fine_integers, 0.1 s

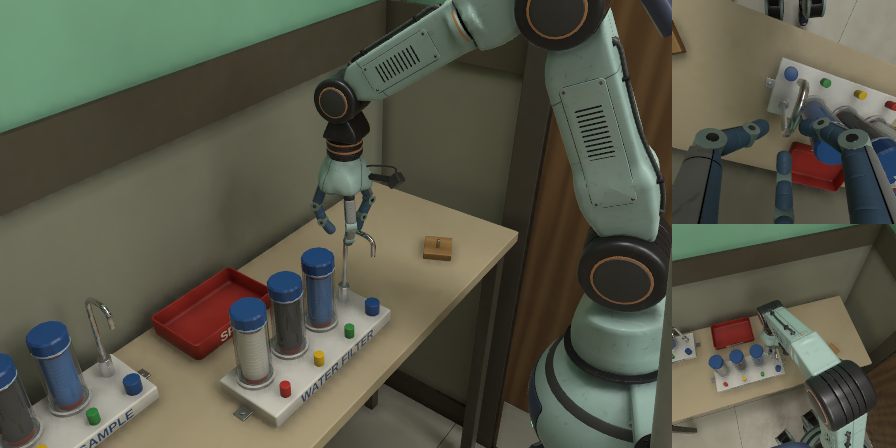R 411 -64 1013, 1 0 -100, 53 85 0, 38, tips 0 -27 147, 23 14 147, -23 13 146. Base. Camera 125 817 1619, 27 -80 -54, -95 -31 -2
41105,-6393,101280,8680,30129,-9,3787,0,-2705,14663,2326,1373,14673,-2314,1343,14643,0,0,0

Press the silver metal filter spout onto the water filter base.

41027,-6271,104010,8694,30166,-15,3803,0,-2731,14666,2386,1414,14654,-2304,1351,14639,6,6,-1
